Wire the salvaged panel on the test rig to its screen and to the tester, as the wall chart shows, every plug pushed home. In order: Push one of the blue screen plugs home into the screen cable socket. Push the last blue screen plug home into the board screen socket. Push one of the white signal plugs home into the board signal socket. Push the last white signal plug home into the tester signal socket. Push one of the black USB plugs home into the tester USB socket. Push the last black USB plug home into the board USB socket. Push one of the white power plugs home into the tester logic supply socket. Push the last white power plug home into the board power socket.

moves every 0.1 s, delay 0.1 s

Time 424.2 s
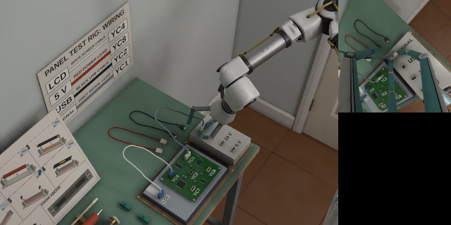C551 R525845505465591522583541462044t500449699i520503699m489492695e618742532

Ri479498493m527508496
Rm529507493
Rm532505489
Ri476498493m533504486
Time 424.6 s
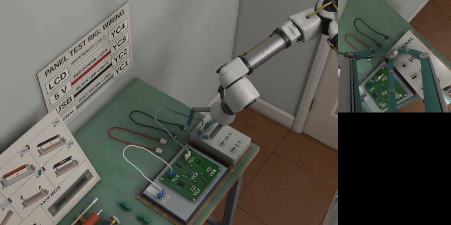C551 R524845504465591522583541463045t500449699i523502699m494489695e617742532

Rm533504486
Rm533504486
Rm533504486
Rm532504486
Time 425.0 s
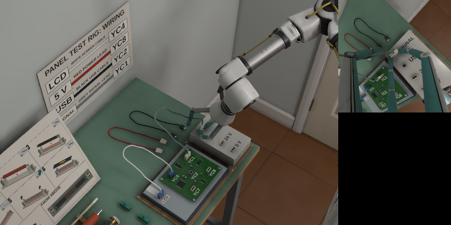C551 R524845504465591522583541463047t500449699i524502699m497486691e617742532

Rm531504487
Rm520511495
Rm495524512
Rm487529515
